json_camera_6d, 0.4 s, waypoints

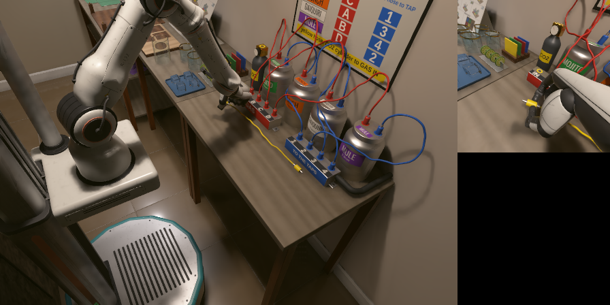R -10 -214 1343, -28 49 83, 64 -55 54, 3, tips 25 49 154, 26 82 156, 9 64 89, -15 60 80, -31 60 72. Base. Camera 866, 2 -69 -72
{"arm": {"position": [-0.010, -0.214, 1.343], "rotation": [-0.719, -0.676, 0.160, 0.636, -0.549, 0.542], "gripper": 0.003, "thumb": [0.025, 0.049, 0.154], "index": [0.026, 0.082, 0.156], "middle": [0.009, 0.064, 0.089], "ring": [-0.015, 0.060, 0.080], "little": [-0.031, 0.060, 0.072]}, "base": [0.000, 0.000, 0.000]}

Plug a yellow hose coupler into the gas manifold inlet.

{"arm": {"position": [-0.106, -0.244, 1.338], "rotation": [-0.773, -0.625, 0.106, 0.556, -0.589, 0.586], "gripper": 0.000, "thumb": [0.027, 0.063, 0.148], "index": [0.029, 0.067, 0.149], "middle": [0.009, 0.064, 0.089], "ring": [-0.015, 0.061, 0.079], "little": [-0.030, 0.059, 0.072]}, "base": [0.000, 0.000, 0.000]}
